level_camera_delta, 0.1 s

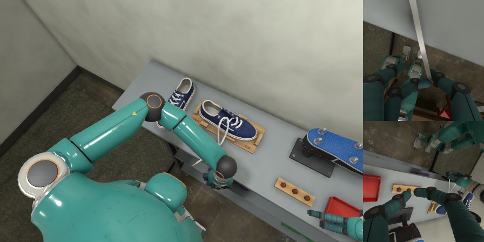R 329 715 7, -41 88 23, -89 -45 14, 30, tips 0 -32 146, 12 -8 133, -12 37 146. L 50 923 138, -8 99 -9, 96 5 -27, 13, tips 0 15 146, 12 -38 147, -12 7 133. Base. Camera 1693, -9 90 42, 99 10 0

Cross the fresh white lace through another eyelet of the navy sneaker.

R504497499500500500499t500500500i500500500m500501500 L522487481488497495498t500499500i500501500m500500500 B500500500
